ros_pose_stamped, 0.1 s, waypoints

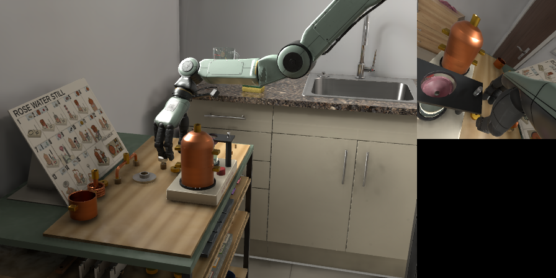R 685 31 939, -1 1 -100, 35 94 0, 43, tips 19 25 149, 31 87 150, 8 87 150, -13 49 79. Base. Camera 222 1445 1504, 23 -91 -33, -97 -24 1
pose: {position: {x: 0.6846, y: 0.0309, z: 0.9386}, orientation: {x: -0.178, y: -0.984, z: -0.002, w: 0.006}}
gripper: {position: 0.0434}
thumb: {thumb_x: 0.0193, thumb_y: 0.0250, thumb_z: 0.1486}
index: {index_x: 0.0308, index_y: 0.0875, index_z: 0.1502}
middle: {middle_x: 0.0078, middle_y: 0.0875, middle_z: 0.1499}
ring: {ring_x: -0.0134, ring_y: 0.0487, ring_z: 0.0792}
base: {forward: 0.0000, left: 0.0000, turn_left: 0.000}

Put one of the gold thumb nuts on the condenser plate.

pose: {position: {x: 0.6839, y: 0.0307, z: 0.9155}, orientation: {x: -0.177, y: -0.984, z: -0.001, w: 0.002}}
gripper: {position: 0.0432}
thumb: {thumb_x: 0.0194, thumb_y: 0.0253, thumb_z: 0.1486}
index: {index_x: 0.0307, index_y: 0.0868, index_z: 0.1502}
middle: {middle_x: 0.0077, middle_y: 0.0868, middle_z: 0.1498}
ring: {ring_x: -0.0134, ring_y: 0.0487, ring_z: 0.0794}
base: {forward: 0.0003, left: 0.0000, turn_left: 0.000}
